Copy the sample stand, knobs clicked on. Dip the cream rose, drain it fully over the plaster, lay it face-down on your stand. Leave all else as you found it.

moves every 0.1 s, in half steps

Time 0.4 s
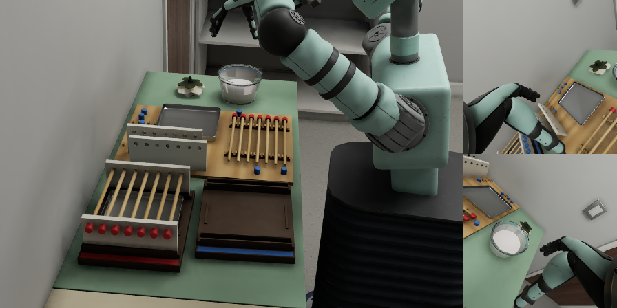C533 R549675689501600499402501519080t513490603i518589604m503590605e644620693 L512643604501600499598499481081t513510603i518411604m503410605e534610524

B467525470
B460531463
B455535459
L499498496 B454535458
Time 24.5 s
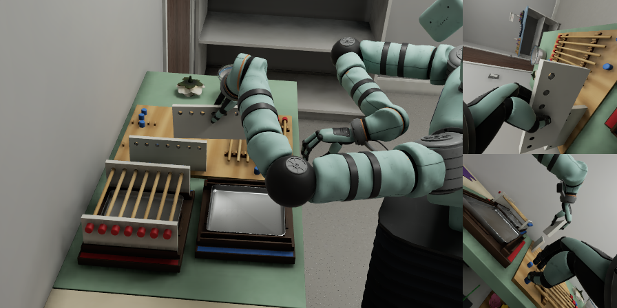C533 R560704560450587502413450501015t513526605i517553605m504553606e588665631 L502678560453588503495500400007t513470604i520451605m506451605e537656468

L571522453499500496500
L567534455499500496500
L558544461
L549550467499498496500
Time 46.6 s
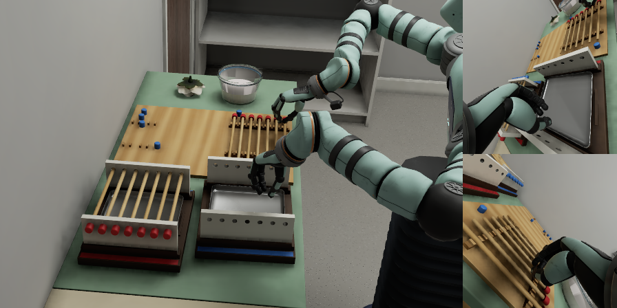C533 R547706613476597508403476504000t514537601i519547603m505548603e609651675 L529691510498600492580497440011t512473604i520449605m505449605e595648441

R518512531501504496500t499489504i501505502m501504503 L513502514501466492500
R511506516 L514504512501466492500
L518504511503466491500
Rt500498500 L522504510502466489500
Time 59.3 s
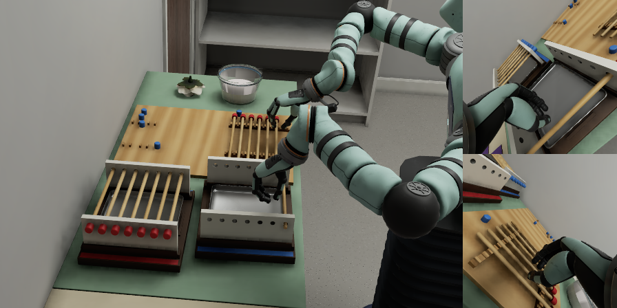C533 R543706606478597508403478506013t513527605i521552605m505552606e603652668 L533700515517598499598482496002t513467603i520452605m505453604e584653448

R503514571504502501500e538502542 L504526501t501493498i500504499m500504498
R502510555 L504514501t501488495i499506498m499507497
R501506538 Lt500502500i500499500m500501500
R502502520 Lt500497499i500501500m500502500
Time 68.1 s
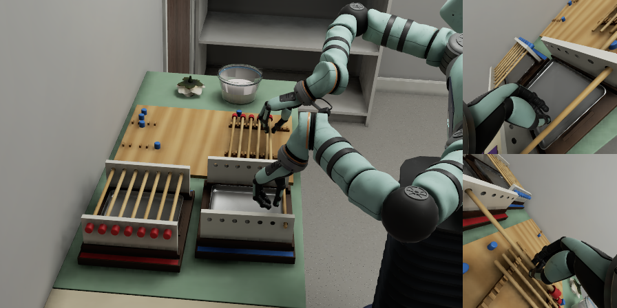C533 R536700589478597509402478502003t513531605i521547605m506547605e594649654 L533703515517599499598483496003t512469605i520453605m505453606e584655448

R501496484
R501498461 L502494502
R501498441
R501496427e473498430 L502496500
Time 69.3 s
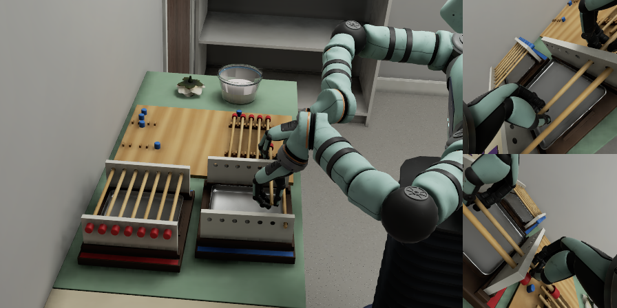C533 R535700553478597510402478502003t513531605i521547605m506547605e585650621 L533703515517599499598483496003t512469605i520453605m505453606e584655448

R503482506t501503500i500499500m500499500 L502490502
R504470513t500499500i500501500m500501500 L502490502
R506474533496500501500t500499500i500501500m500501500
R506484554494500501500t500498500i500502500m500502500
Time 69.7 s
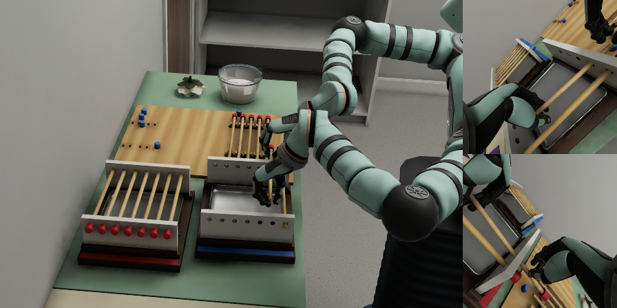C533 R535696556478597508403478502004t514530605i521548605m506548605e585647625 L533701515517599500598483496003t512469605i520453605m505453606e584654448

R507492574492500499500t499495500i500505500m500505500
R509498582490500500500
R511506571492500501500
R514514552496500501500 L504496501
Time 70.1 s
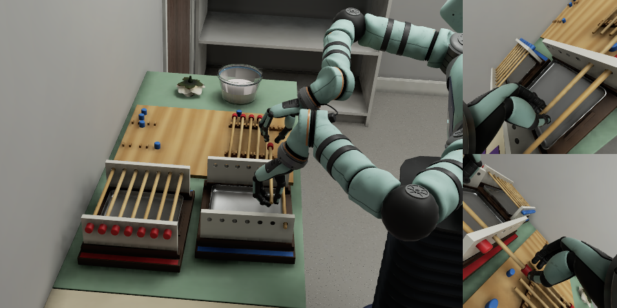C533 R536696572477597502403477504013t513526605i521552605m506552605e589649643 L533701515517599499598483496003t512469605i520453605m505453606e584654448

R514520532
R513522516i499500500e505510515
R509514506e501504506
hold
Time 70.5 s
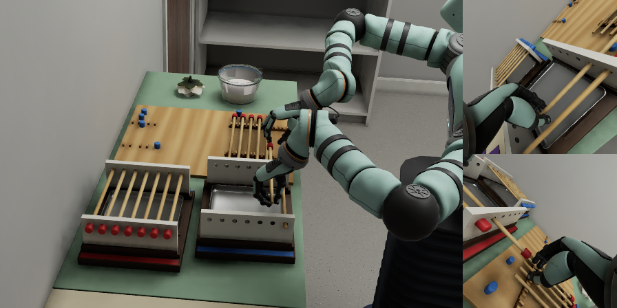C533 R538701577477597501403477504014t513526605i520553605m506553606e590651647 L533701515517599500598483496003t512469605i520453605m505453606e584654448

hold
L502496502
hold
hold
R502496487498500500500 L503496491
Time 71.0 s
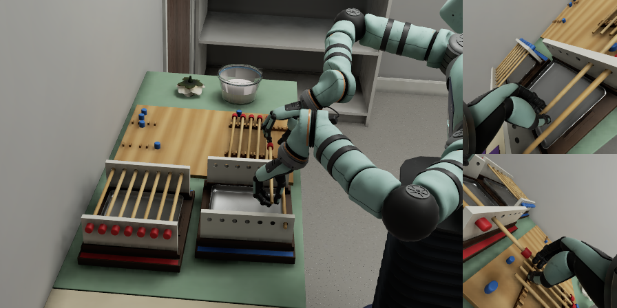C533 R538701577477597501403477504014t513526605i520553605m506553606e590651647 L533701515517599499598483496003t512469605i520453605m505453606e584654448

R501496471 L503496481
R502496457 L502496477
R503496449 L502496475
R501496449 L502496475
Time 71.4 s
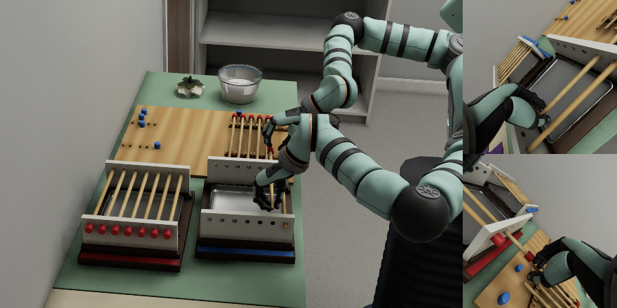C533 R538701568478597501403478504014t513526605i520553605m506553606e587651639 L533701510517599500598483496003t512469605i520453605m505453606e588652445

R502496455 L502496477
R501496463 L502496479
R502496467 L503496481
R503496469
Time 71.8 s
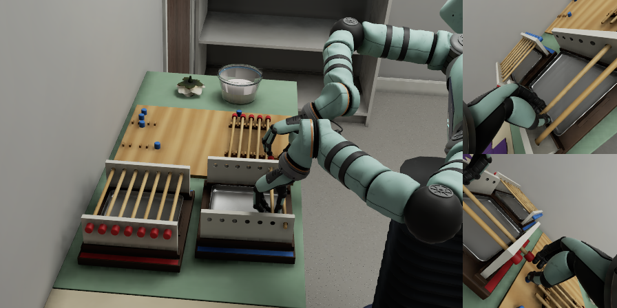C533 R538700558478597501403478504014t513526605i520553605m506553606e585651630 L533701505517599500598483496003t512469605i520453605m505453606e591650442

R502496475
R502498487 L502496502
hold
R502496502 L502496502
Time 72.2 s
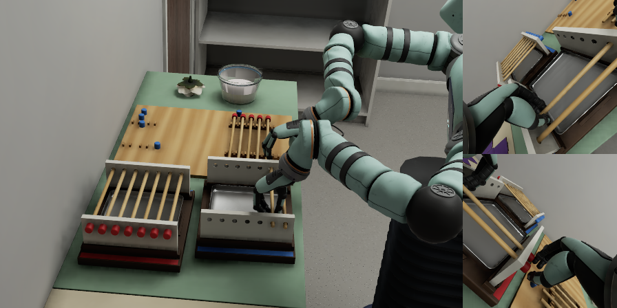C533 R538701555477597501403477504014t513526605i520553605m506553606e585652627 L533701505517599499598483496003t512469605i520453605m505453606e592650442

hold
R503494504 Lt500502500i500498500m500498500
R504486513 Lt500504500i500496500m500496500
R503476528t500501500 L500496502
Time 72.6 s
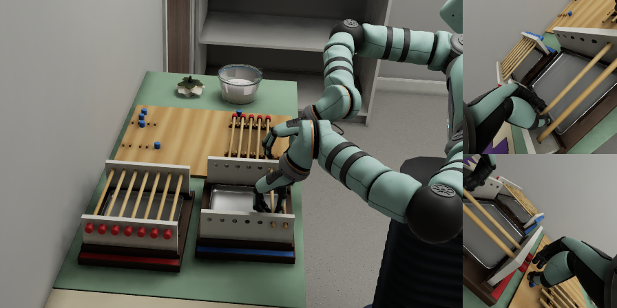C533 R538699556477597501403477504014t513526605i520553605m506553606e585651628 L533701504517599500598483496006t512470605i520451605m505452606e592650442

R503476548 L500496502
R504480566502502500500 L502494502
R502496579e518490566 L502480502
R502512587504502499500e521502569 L503466504
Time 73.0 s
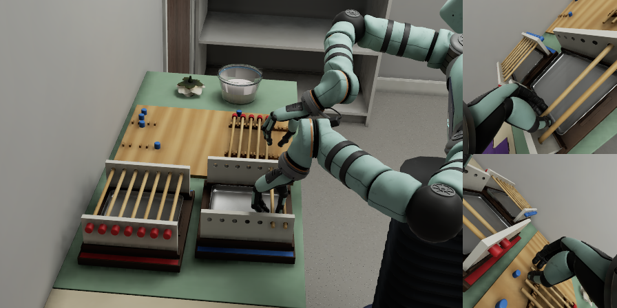C533 R538696569477597501403477504013t513526605i520553605m506553606e588648641 L533700505517599500598483496011t512473605i520449605m505449606e592649442

R502518589504502499500 L496464513
R500520589504502499500 L489470526
R500520589504502499500 L479484542
R500520589504502499500 L475500551t501496500i500503500m500504500
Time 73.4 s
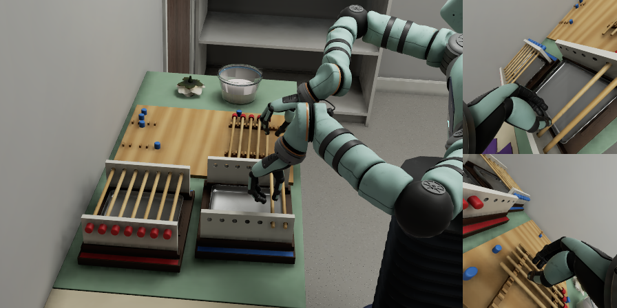C533 R538701589478597505403478505013t513527605i520553605m506553606e595651657 L530694510517598500598483496011t512473605i520449605m505449606e586651446

R500520589504502499500 L480520538t501495499i500502499m500502499
R502520589504504499500e541506556 L491534520500498500500t501488496i499505498m500505497
R502516581504504501500 L501534506t500497499i500501499m500502499
R503514573504502501500 L504526501t501492497i500504499m500504498
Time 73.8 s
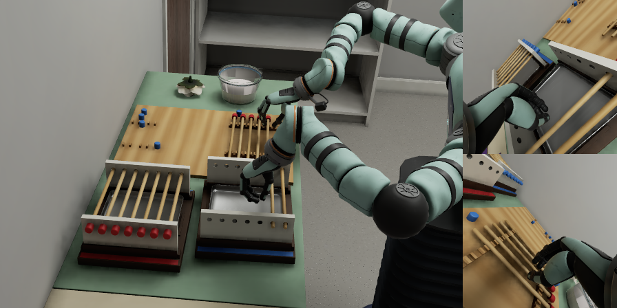C533 R537706609478597508403477506013t513527605i520553605m506553606e604653670 L527701515518598500598482497000t513464603i519452604m505453604e581656450

R502510555 L504514501t501488495i499507498m500507498
R501508538 Lt502483492i499509497m499508496
R500502520 Lt501489495i499505498m499505498
Lt499508503i501498501m500496502
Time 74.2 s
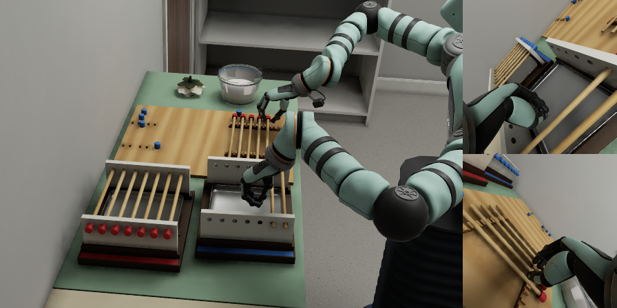C533 R537709618478597509403477506013t513527605i520553605m506553606e609654675 L527703516518598500598482497000t513460601i520455604m505457603e581657450

R502496500 Lt500506503i500498501m501497502
Lt499508503m501496502
L502496500
hold
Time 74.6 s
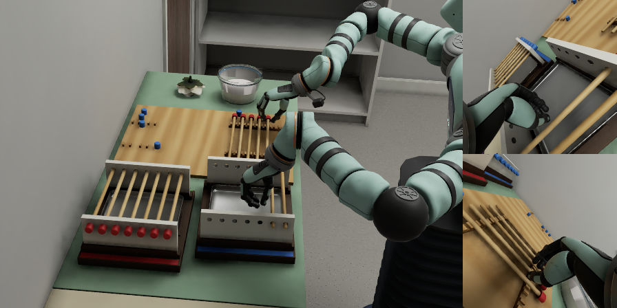C533 R537708618478597509403477506013t513527605i520553605m506553606e609654675 L527703515518598500598482497002t512468604i520453605m505453605e581657450

Lt500501500
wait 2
R502510500
R502524500
R502528500
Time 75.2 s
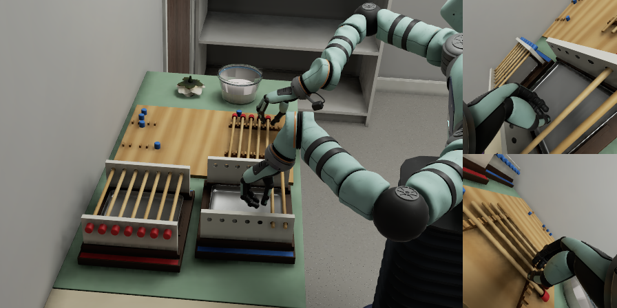C533 R537711618478597509403477506013t513527605i520553605m506553606e608656675 L527703515518598500598482497003t512468604i520453605m505453605e581657450

R502528500
R502520500
R504510499
R504502499
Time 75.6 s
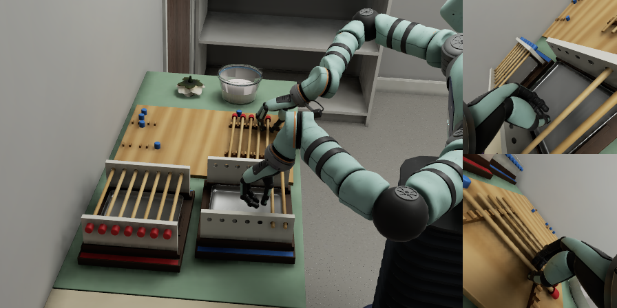C533 R537717618478597509403477506013t513527605i520553605m506553606e608660674 L527703515518598500598482497003t512468604i520453605m505453605e581657450

R502498500502500500500
hold
hold
Rt500504500i500497500m500497500
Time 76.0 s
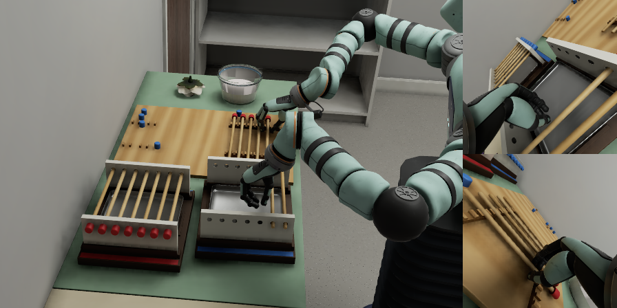C533 R537717618478597510403478506013t513527605i520553605m506553606e608660674 L527703515518598500598482497003t512468604i520453605m505453605e581657450

Rt500506500i500495500m500494500
hold
Rt500504500i500495500m500494500
Rt500500499i500495500m500499500
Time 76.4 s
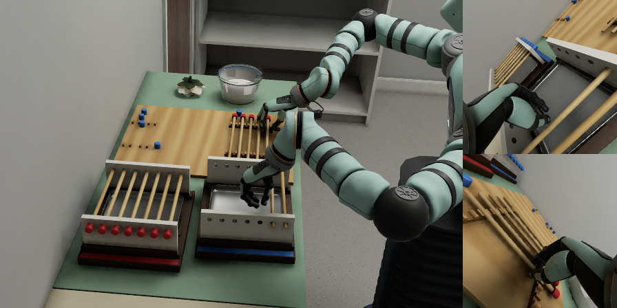C533 R537717618478597510403478506005t513530605i520548606m506548606e608660674 L527703515518598500598482497003t512468604i520453605m505453605e581657450

R502498502t500504499i500499500m500498499
Rt501509497i499498499m499496498
Rt501512496i499497498m499495497
hold
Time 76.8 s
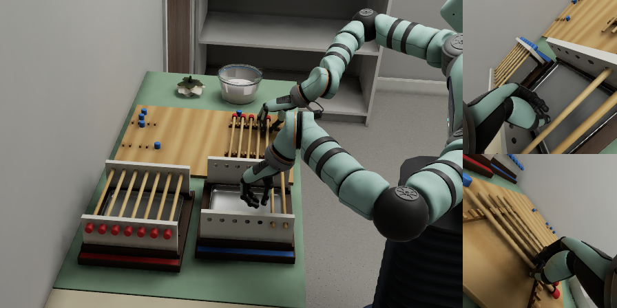C533 R537717618478597510403478506003t513531605i520548606m505547606e608660674 L527703515518598500598482497003t512468604i520453605m505453605e581657450

Rt501510497
Ri499496498
hold
hold
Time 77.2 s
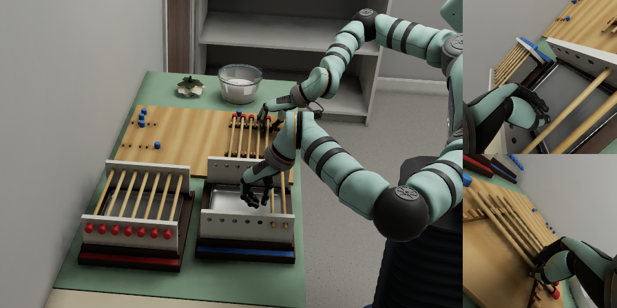C533 R537717618478597510403478506003t513531605i519548605m505547605e608660674 L527703515518598500598482497003t512468604i520453605m505453605e581657450

R502478498e498484498
R499460494e495472497
R493454475500498500500
R486454454
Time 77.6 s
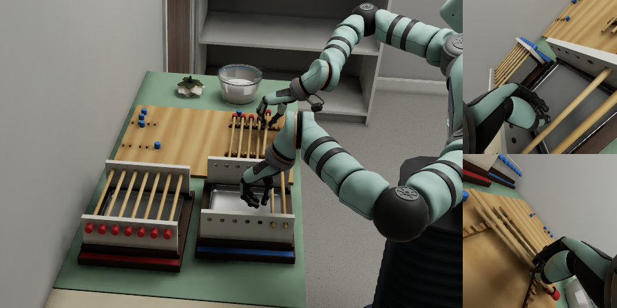C533 R535709614478597509403478505003t513531605i519548605m505547605e606655672 L527703515518598500598482497003t512468604i520453605m505453605e581657450

R478454437500498500500
R475456429500496500500
R477462431
R483470440
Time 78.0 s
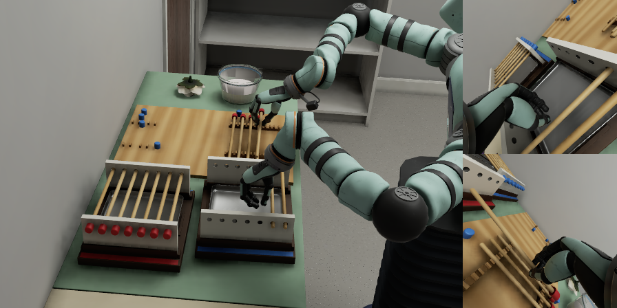C533 R530701598479597509402478504003t513531605i519548605m505547605e597652661 L527703515518598500598482497003t512468604i520453605m505453605e581657450

R491482453e476490460
R500492464
R503494481500498502500
hold
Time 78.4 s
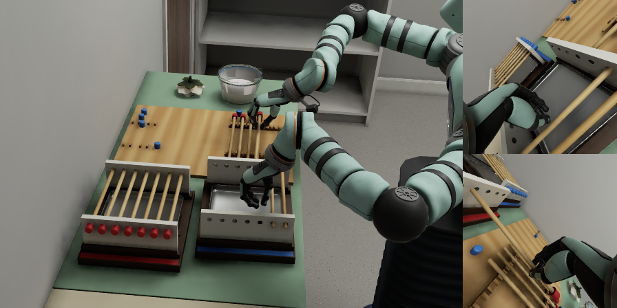C533 R529699592478597510403478503003t513531605i519548605m505547605e593650654 L527703515518598500598482497003t512468604i520453605m505453605e581657450

R502498502
R502498502498500500500t500510497
hold
hold
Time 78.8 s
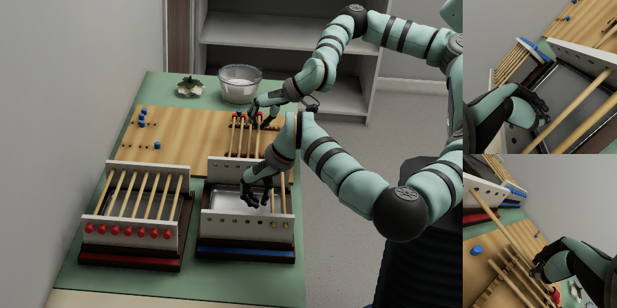C533 R529699592478597509403477503003t513531605i519548605m505547605e594650655 L527703515518598500598482497003t512468604i520453605m505453605e581657450

R504498499502498500500
R506498497502494500500
R506498497502494500500
R506498499502496500500
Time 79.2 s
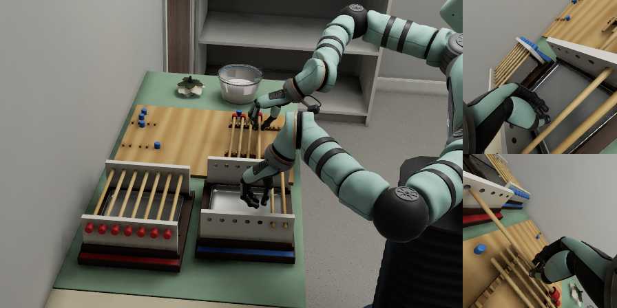C533 R529700591478597510402478499003t513531605i519548605m505547605e594650655 L527703515518598500598482497003t512468604i520453605m505453605e581657450

R504498499500496500500
hold
hold
hold
R504496499500502500500
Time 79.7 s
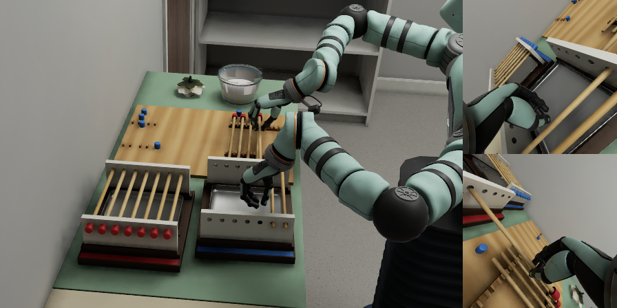C533 R529700591478597509402478498003t513531605i519548605m505547605e594650655 L527703515518598500598482497003t512468604i520453605m505453605e581657450

hold
R504498497
R503498495
R503496493
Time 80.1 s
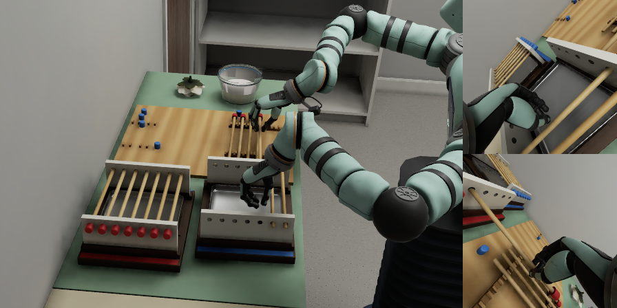C533 R529700590478597509402478499003t513531605i519548605m505547605e593650654 L527703515518598500598482497003t512468604i520453605m505453605e581657450

R503496493
hold
hold
hold
R501498484
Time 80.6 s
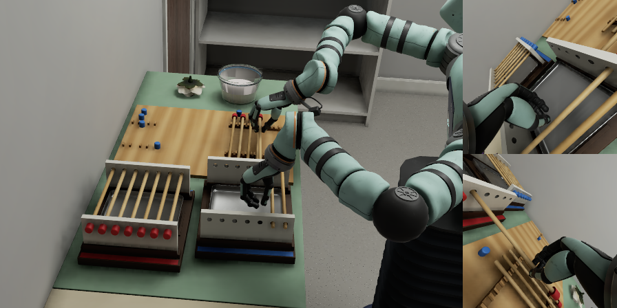C533 R530700589478597509402478499003t513531605i519548605m505547605e593650653 L527703515518598500598482497003t512468604i520453605m505453605e581657450

R501496463 L502496500
R500496443
R499496427
R499496417
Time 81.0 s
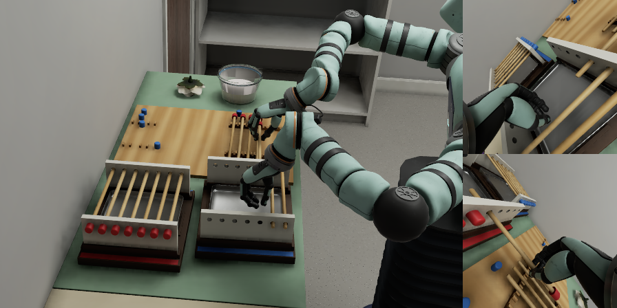C533 R529700577478597510402478499003t513531605i519548605m505547605e588651642 L527703515518598500598482497003t512468604i520453605m505453605e581657450

R501496416t499510497i500495499m500496499e480500420
R502496420e486500423
R501498429e491506430
R502496445e494508444
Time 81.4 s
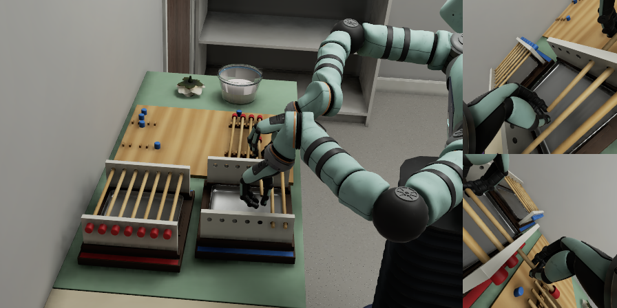C533 R528700558478597510402478499003t512532605i520548606m505548606e585651625 L527703515518598500598482497003t512468604i520453605m505453605e581657450

R502498465e498506464 L504496501
R501496484 L502492502
R504492497t500507498i499496499 L503490504
R505482505t500502499i500499499m500499499 L503490504
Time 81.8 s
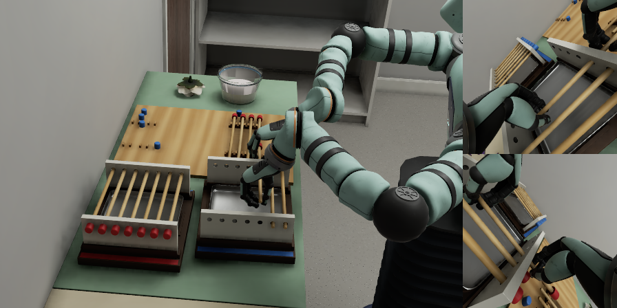C533 R528700553478597510402478499003t512531605i520548606m505547606e585651620 L527702515518598500598482497003t512468604i520453605m505453605e581657450

R504470511498500500500t500499500i500501500m500501500 L502490502
R504474532496502501500t500499500m500502500
R506484556494502501500t500497500i500503500m500503500
R508492576490502502500t500494500i500505500m500505500
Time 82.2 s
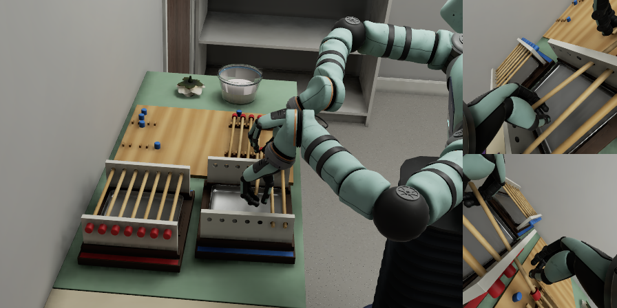C533 R529695560478597507403478500006t512530605i520549606m506549606e585649628 L527702515518598500598482497003t512468604i520453605m505452605e581656450

R509496584490504500500t500495500
R511504571492504499500
R513514550494502499500t501499500
R514520530
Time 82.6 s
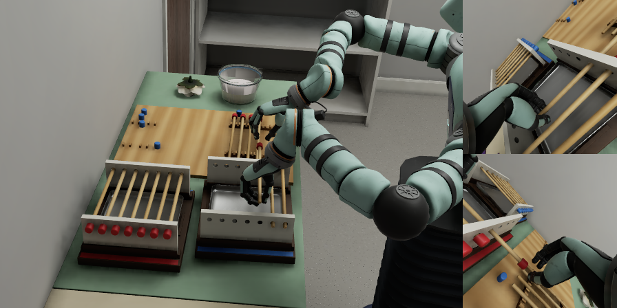C533 R531697575477597500403477504015t512526605i520553605m506553606e589651644 L527702515518598500598482497003t512468604i520453605m505452605e581656450

R513522516
R510514508
L502496502
hold
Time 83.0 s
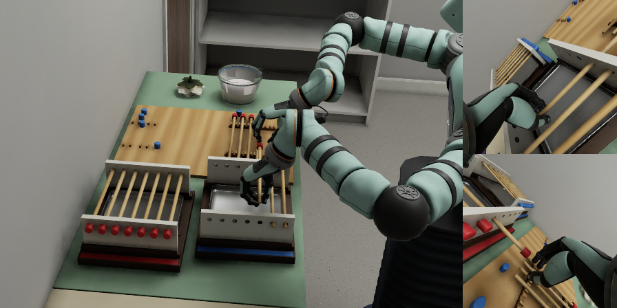C533 R532701577478598501403478504015t513526605i520553605m506553606e590653647 L527702515518598500598482497003t512468604i520453605m505452605e581656450

hold
hold
R502498487 L503496491
R501500473500500502500 L503496481
R501500459e487498460 L502496475
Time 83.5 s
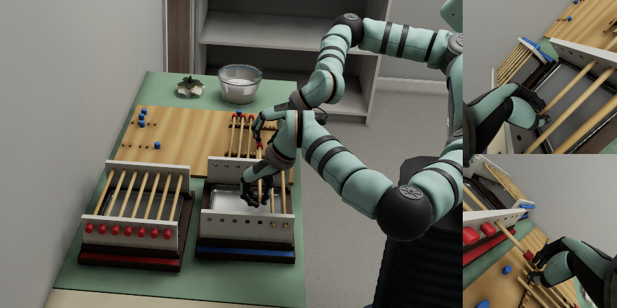C533 R532701574477597501403477504015t513526605i520553605m506553606e589653644 L527701513518598500598482497003t512468604i520453605m505452605e582655449

R501496449 L502496475
R503494449 L502496477
R502496453 L504496479
R501496461 L503494481498502500500
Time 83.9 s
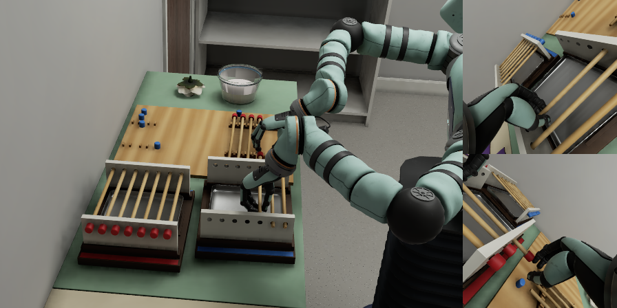C533 R531701563477597501403477504015t513526605i520553605m506553606e586653633 L527701508518598500598482497003t512468604i520453605m505452605e586654446

R502496467 L503494481
R501496471
R502496475
R503498485 L502496500
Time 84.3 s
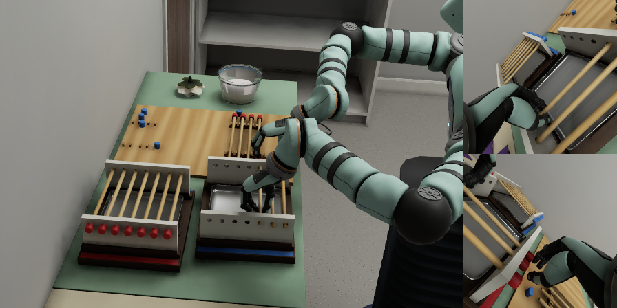C533 R531701556477597501403477504015t513526605i520553605m506553606e585653626 L527701505518598499598482496003t512468604i520453605m505452605e588653445

hold
R502496502
Ri500499500
hold
hold
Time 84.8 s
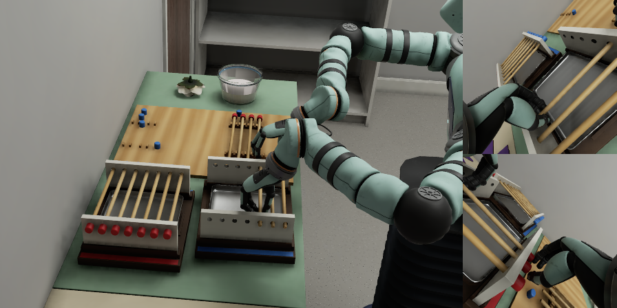C533 R531701555477597501403477504014t513526605i520553606m506553606e585653626 L527701505518598499598482496003t512468604i520453605m505452605e588653445

R502486514 Lt500504500i500496501m500496500
R503474530t500501500m500499500 L500496502
R505472550 Li500497500m500497500
R504480566502502500500 L502494502
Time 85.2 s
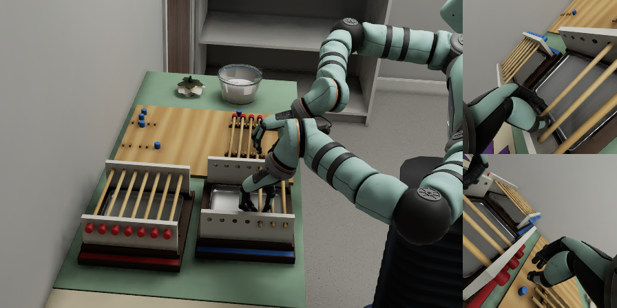C533 R531697561477597501403477504013t513526605i520552605m506552606e586651632 L526701505518598499598482496010t512472604i520449606m505449605e588653445

R502496581504502499500 L502480502
R502512587504502499500e518502568 L503466504
R502518589504502499500 L496464513
R502520589504502499500 L488470524
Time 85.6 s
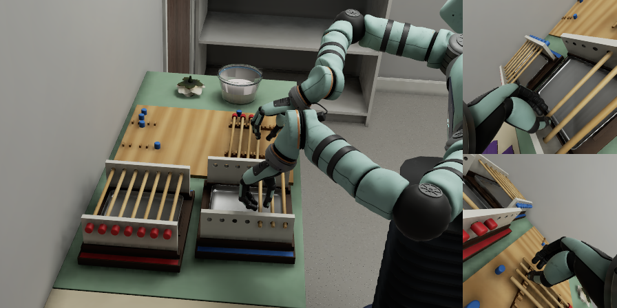C533 R531699580477597504403477504013t513527605i520552605m506552606e590651648 L526696506518598499598482496011t512472604i520449605m505449605e587652446

R502520589504502499500 L479484542
R502520591504502499500 L475502551t500498500i500502500m500503500
R502520589504504499500 L480520538i500501500m500501500
R502518587e536506552 L491534520t501491497i499504499m500504498
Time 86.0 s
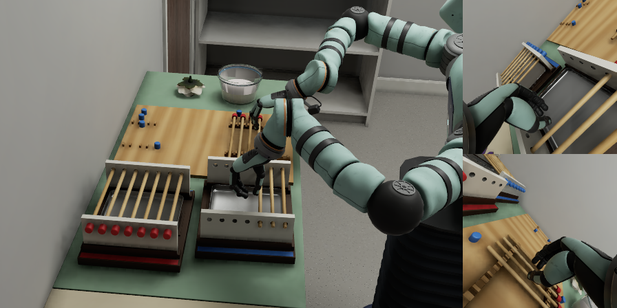C533 R531704600478597507403477506013t513527605i520552605m506552606e598654662 L521697515518598499598482496008t512471604i520450605m505450605e578656452

R502516581502502500500e537502548 L501534506t500498500i500501500m500501500
R503514573504502499500 L504526501t501493498i500503499m500504499
R502510557 L504512501t501489496i499506498m499506498
R501508538 L502502502t500502500i500499500m500499500
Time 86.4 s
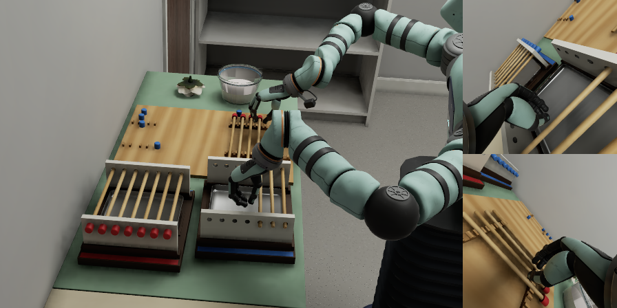C533 R531708616478597509403478506013t513527605i520552605m506552606e605655672 L521703516518598499598482496000t513464602i520454604m505454604e578659453

R501502518 Lt500497499i500501500m500501499
R503498506 Lt499506503i501498502m500498502
Lt500502501i500499500m500500501
Lt501494498i499504499m500504499
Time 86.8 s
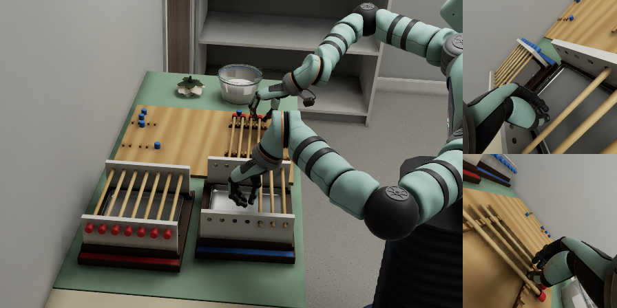C533 R531708618478597509403478506013t513527605i520552605m506552606e607655673 L520703516518598499598482496001t513466604i520453605m505453605e578659453

Lt500502501i500501500m500499500
hold
Li501499501
Lt500503501
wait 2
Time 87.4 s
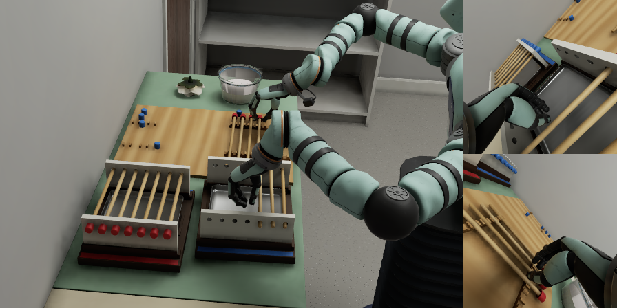C533 R531708618478597509403478506013t513527605i520552605m506552606e607655673 L520703516518598499598482496003t513468605i520453606m505452605e578659453

R502510500
R502524498
R502528500
R502528502
